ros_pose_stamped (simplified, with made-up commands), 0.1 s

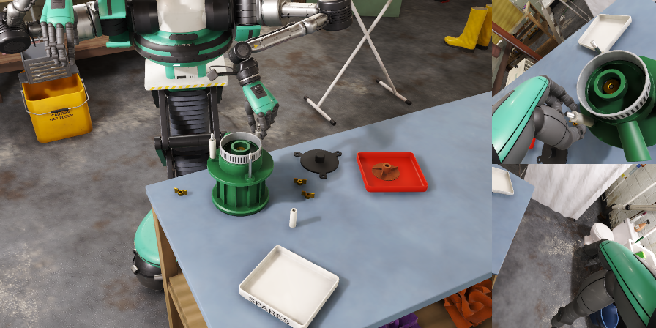R 362 -283 1241, 1 -1 -100, 100 0 1, 96, tips 15 -12 123, 21 106 124, 4 106 125, -13 107 122, -28 104 102. L 448 185 1010, -1 2 -100, -89 -45 0, 13, tips 15 -27 124, 15 -66 125, 7 -44 64, -10 -42 58, -22 -41 52. Base. Camera 1574 -7 1782, -78 11 -61, 13 99 1
right_pose: {position: {x: 0.3619, y: -0.2830, z: 1.2405}, orientation: {x: 0.707, y: 0.707, z: -0.001, w: 0.005}}
right_gripper: {position: 0.0960}
right_thumb: {thumb_x: 0.0149, thumb_y: -0.0120, thumb_z: 0.1231}
right_index: {index_x: 0.0211, index_y: 0.1056, index_z: 0.1242}
right_middle: {middle_x: 0.0039, middle_y: 0.1063, middle_z: 0.1253}
right_ring: {ring_x: -0.0126, ring_y: 0.1067, ring_z: 0.1216}
right_little: {little_x: -0.0281, little_y: 0.1044, little_z: 0.1022}
left_pose: {position: {x: 0.4483, y: 0.1848, z: 1.0096}, orientation: {x: -0.852, y: 0.524, z: 0.010, w: 0.008}}
left_gripper: {position: 0.0127}
left_thumb: {thumb_x: 0.0145, thumb_y: -0.0272, thumb_z: 0.1238}
left_index: {index_x: 0.0151, index_y: -0.0658, index_z: 0.1250}
left_middle: {middle_x: 0.0069, middle_y: -0.0441, middle_z: 0.0642}
left_ring: {ring_x: -0.0096, ring_y: -0.0421, ring_z: 0.0578}
left_little: {little_x: -0.0219, little_y: -0.0410, little_z: 0.0524}
base: {forward: 0.0000, left: 0.0000, turn_left: 0.000}

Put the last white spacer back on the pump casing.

right_pose: {position: {x: 0.3620, y: -0.2830, z: 1.2405}, orientation: {x: 0.707, y: 0.707, z: -0.001, w: 0.005}}
left_pose: {position: {x: 0.4485, y: 0.1849, z: 1.0099}, orientation: {x: -0.852, y: 0.524, z: 0.010, w: 0.008}}
left_gripper: {position: 0.0155}
left_thumb: {thumb_x: 0.0146, thumb_y: -0.0255, thumb_z: 0.1238}
left_index: {index_x: 0.0145, index_y: -0.0692, index_z: 0.1249}
left_middle: {middle_x: 0.0059, middle_y: -0.0438, middle_z: 0.0713}
left_ring: {ring_x: -0.0096, ring_y: -0.0406, ring_z: 0.0635}
left_little: {little_x: -0.0208, little_y: -0.0394, little_z: 0.0575}
base: {forward: 0.0001, left: 0.0000, turn_left: 0.000}
